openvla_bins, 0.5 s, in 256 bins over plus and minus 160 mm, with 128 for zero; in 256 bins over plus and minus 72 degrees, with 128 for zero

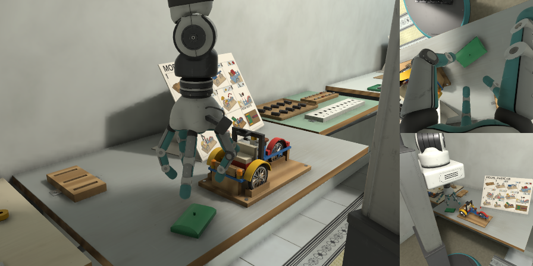R -6 72 672, 0 95 32, -89 -14 43, 76, tips 0 -46 147, 111 -36 131, 27 37 146, -27 37 146, -111 -36 131. Base. Camera 388, 0 -95 -31

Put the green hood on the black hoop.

121 167 131 128 122 126 124 128 128 128 128 128 128 128 128 128 128 128 128 128 128 128 128 128 128
